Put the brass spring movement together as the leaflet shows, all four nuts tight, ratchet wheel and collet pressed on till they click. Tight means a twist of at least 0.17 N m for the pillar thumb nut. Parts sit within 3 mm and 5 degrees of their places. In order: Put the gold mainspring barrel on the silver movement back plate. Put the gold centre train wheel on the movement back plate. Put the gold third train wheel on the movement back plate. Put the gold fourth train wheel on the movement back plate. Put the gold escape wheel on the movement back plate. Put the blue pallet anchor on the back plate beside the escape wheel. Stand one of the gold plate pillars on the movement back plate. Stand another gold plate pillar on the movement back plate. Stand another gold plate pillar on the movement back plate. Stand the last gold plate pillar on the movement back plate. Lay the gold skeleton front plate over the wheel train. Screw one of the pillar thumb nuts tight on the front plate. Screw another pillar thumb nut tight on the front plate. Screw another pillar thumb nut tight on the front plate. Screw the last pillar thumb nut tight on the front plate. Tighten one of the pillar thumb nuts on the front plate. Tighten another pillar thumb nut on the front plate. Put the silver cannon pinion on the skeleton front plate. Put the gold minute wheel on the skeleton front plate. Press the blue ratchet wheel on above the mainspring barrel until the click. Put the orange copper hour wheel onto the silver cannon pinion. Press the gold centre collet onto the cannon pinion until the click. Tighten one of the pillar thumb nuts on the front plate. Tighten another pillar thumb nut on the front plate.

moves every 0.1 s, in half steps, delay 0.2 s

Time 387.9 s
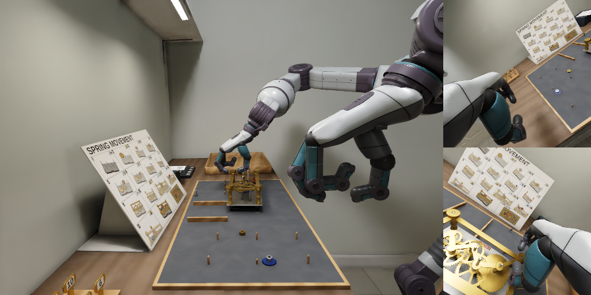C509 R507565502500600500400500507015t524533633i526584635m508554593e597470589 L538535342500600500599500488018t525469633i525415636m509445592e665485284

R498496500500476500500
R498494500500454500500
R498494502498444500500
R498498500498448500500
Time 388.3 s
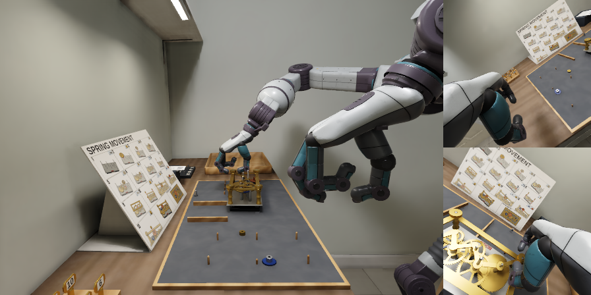C509 R506565502500600501400500495015t524533633i525584635m508554593e599469591 L538535342500600500599500488018t525469633i525415636m509445592e665485284

R498500500498468500500
R498500500498488500500
hold
hold
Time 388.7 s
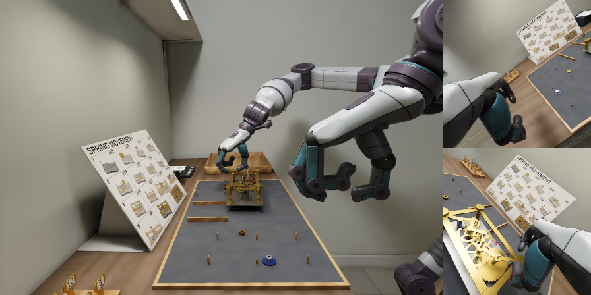C509 R506565502500600500406500466015t524533633i525584635m508554593e601469593 L538535343500600500599500488018t525469633i525415636m509445592e665485284

hold
hold
R500492500e500488498
R500484500
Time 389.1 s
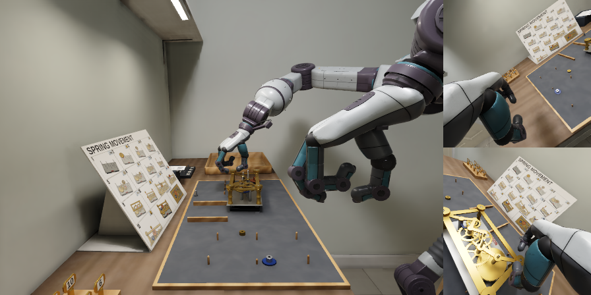C509 R506564502500600500406500466015t524533633i525584635m508554593e601469593 L538535342500600500599500488018t525469633i525415636m509445592e665485284

R500478498
R502484502
R499490510
R501502520
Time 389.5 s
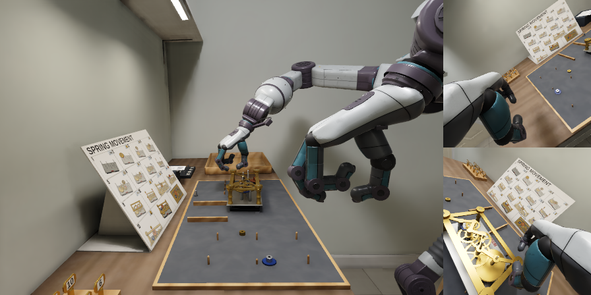C509 R506561502500600500406500466015t524533633i525584635m508554593e602466594 L538535342500600500599500488018t525469633i525415636m509445592e665484284

R500506516
hold
hold
hold
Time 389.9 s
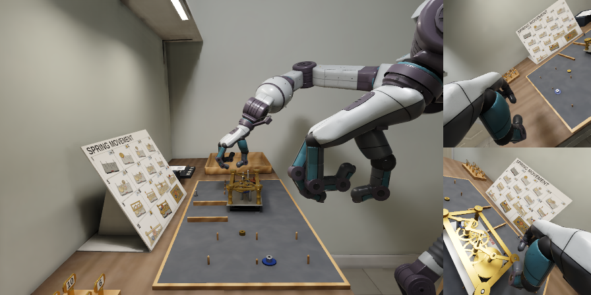C509 R506561505500600500406500466015t524533633i525584635m508554593e603467595 L538535343500600500599500488018t525469633i525415636m509445592e665484284

hold
hold
hold
hold
